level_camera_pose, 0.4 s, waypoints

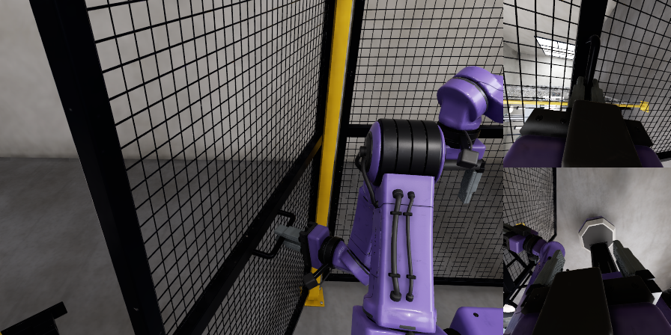R 363 425 580, 0 100 0, 100 0 -6, 94. L 60 595 659, -76 18 63, 17 98 -8, 14. Camera 1569, -1 52 85, 100 2 0
R591606395500600500600500494094 L515649415424518563517598492014

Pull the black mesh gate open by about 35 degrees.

L520649413422517561516598493000
